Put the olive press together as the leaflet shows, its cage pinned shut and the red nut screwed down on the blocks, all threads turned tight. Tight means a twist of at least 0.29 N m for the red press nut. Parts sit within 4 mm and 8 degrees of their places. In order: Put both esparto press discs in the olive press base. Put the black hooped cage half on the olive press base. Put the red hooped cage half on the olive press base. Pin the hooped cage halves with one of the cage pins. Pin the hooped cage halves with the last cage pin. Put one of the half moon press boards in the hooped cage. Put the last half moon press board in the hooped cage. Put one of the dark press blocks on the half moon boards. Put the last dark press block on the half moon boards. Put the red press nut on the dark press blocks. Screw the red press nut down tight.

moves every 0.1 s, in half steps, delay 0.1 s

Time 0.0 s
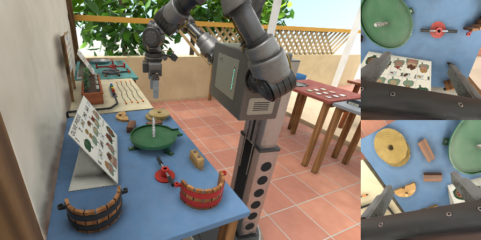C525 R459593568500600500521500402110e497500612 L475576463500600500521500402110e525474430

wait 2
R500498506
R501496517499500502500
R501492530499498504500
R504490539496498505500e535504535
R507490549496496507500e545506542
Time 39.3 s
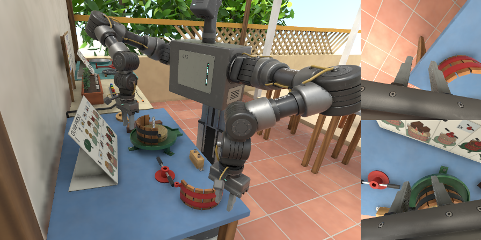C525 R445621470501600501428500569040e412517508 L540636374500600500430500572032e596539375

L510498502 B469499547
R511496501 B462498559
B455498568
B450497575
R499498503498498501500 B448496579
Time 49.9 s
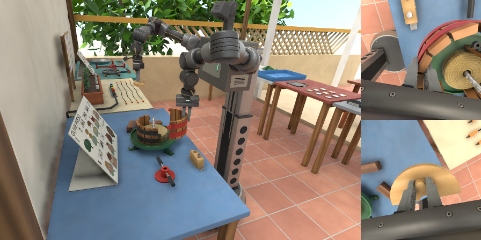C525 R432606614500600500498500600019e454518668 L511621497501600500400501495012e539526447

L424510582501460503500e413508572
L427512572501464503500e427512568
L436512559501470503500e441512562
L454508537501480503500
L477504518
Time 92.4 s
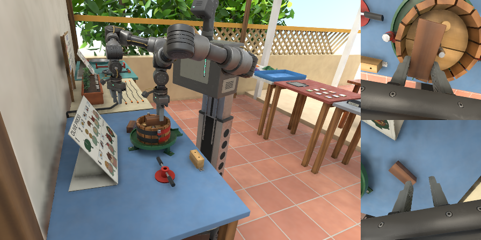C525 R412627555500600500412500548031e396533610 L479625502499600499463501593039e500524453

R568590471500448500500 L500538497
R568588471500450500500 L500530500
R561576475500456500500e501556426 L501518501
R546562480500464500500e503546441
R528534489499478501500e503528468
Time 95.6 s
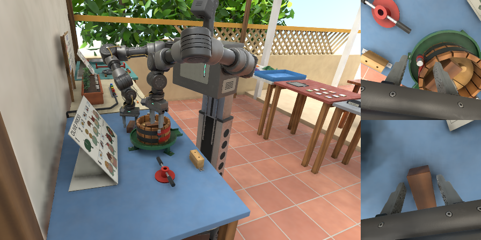C525 R430662547500600500400500501059e395559585 L477623473500600500422500563050e515526434

L528552402499442501500
L538560410500444500500
L544568415500444500500
L543574422500448500500
L539578433499454501500e544554468
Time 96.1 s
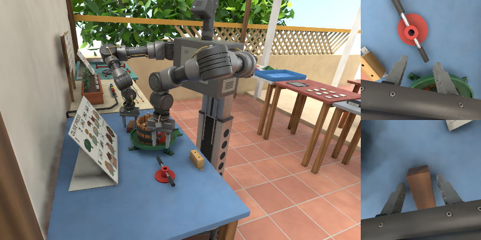C525 R430662547500600500400500501059e395559585 L485637452500600500403500523050e527536423

L525570453499468501500
L514558474499482501500
L506534489
hold
hold
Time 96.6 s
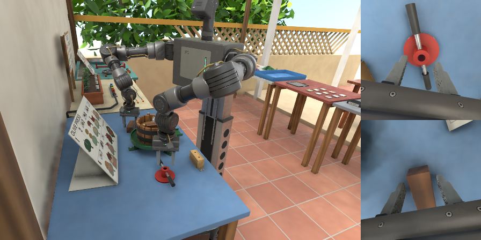C525 R430662547500600500400500501059e395559585 L490651443499600500400499502050e534548418

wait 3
R501500501
hold
hold
R500498500500500500460 L501500501500500500506
R500500500500500500460
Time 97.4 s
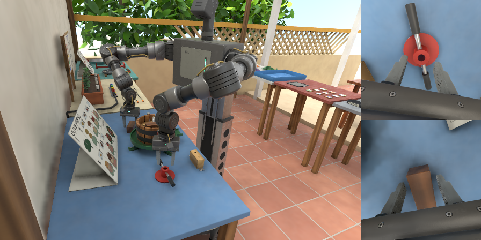C525 R430662547500600500400500501059e395559585 L490651443499600500400499503050e534548418

R500500500500500500460 L500500500
R500500500500500500460
R500500500500500500490
R500480500500500500490 L500514500
R500450500500500500490 L499538501500500497500
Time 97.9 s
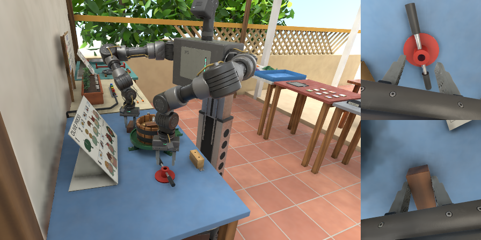C525 R430662547500600500400500501039e395559585 L490651443499600500400499503056e534548418

R501416499500502500500e497432503 L500554503
R503394497e501416499 L499554501
R507382493501508501500e504404496 L501538499
R513380488500514500500e510404496 L503518500
R522384477500524500500e517404482
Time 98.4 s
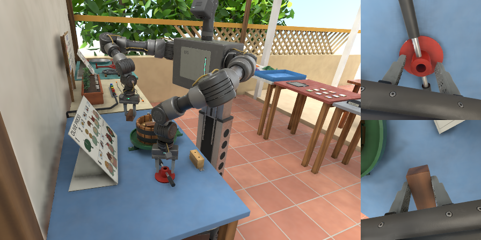C525 R431638546500600500400500505039e395543586 L489662443501600500400501503056e531556419

R533392465501534499500e523410466
R547410450501550499500e532420442 L500500500
R560436435501564499500
R566464427501570499500
R569484424500572500500
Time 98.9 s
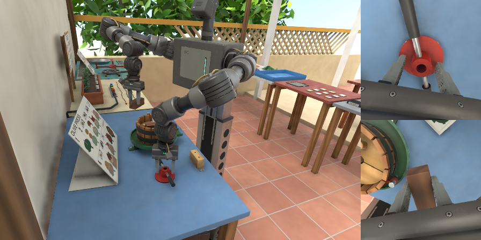C525 R441616535500600500410500544039e401522576 L489662444501600500400501503056e531556419

R569502424500574500500
R572514425499576499500
R563520433499568499500e549510411
R554520443499556499500e542514427
R536514462500538500500
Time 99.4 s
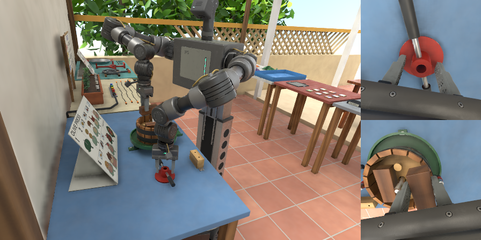C525 R459619515500600500457500590039e415522547 L489662443501600500400501503056e531556419

hold
hold
hold
R500500500
R501500499
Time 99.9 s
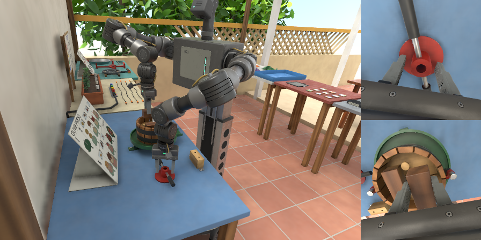C525 R461620513500600500463500593039e417523544 L489662444501600500400501503056e531556419

R501504499
R497520500
R496540501499500501500
R497548500
R500544500
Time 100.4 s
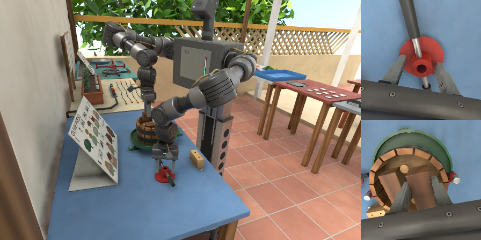C525 R461625513500600500463500593039e416527543 L489662444501600500400501503056e531556419

R501536499
R500530500
R500518500
hold
hold
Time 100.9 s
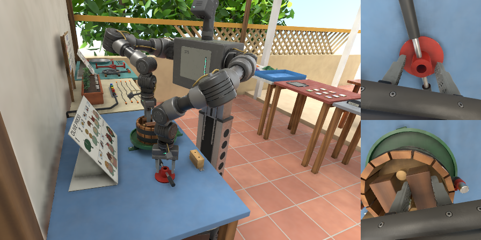C525 R461632513499600500463500593039e416534541 L490662443501600500400501503056e531556419

R500500500
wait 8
R500500500500500500511 L500500500500500500460
L500500500500500500460
L500500500500500500460
L500500500500500500460
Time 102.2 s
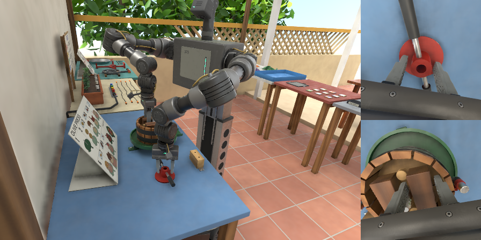C525 R461632512499600500463500593050e416534541 L489662443501600500400501503042e531556419

L500500500500500500465
hold
R501492501 L501492501
R501472501 L501468501
R494452508 L499436501
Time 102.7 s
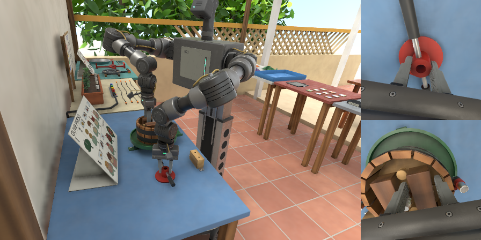C525 R461631512499600500463500593050e416534541 L490662443501600500400501503033e532556419

R476444527 L497406503
R456450550 L497390508
R437466567 L494384514e510418502
R427482574 L490388525500498500500e502418509
R422494578 L487394536e493424517
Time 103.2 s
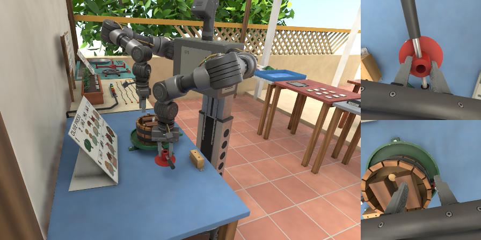C525 R449620524499600499463500593050e407525559 L489636446501600500400501502033e534537419

R423498579 L483400547500496500500e483432523
R425502578 L480414564500494500500e471440531
R425502578500500500500 L477426579500494500500e460448539
R423504579 L472444592500494500500e447464545
R422504581 L469460600500494500500e438472553
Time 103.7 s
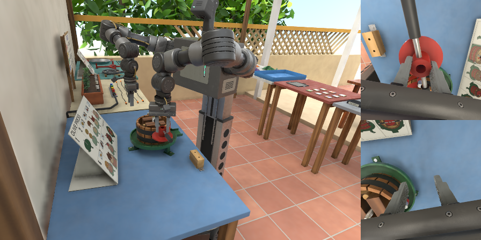C525 R432620542500600499463501593050e399526583 L484617460500600499400500498033e529525425

R422504578 L467474604501492499500e432480559
R427502574 L467482604501492499500e430484566
R438500563 L469490603501492501500e431494567
R458502546 L470498605501494501500e432502571
R477502526 L470502605501492501500e434508576
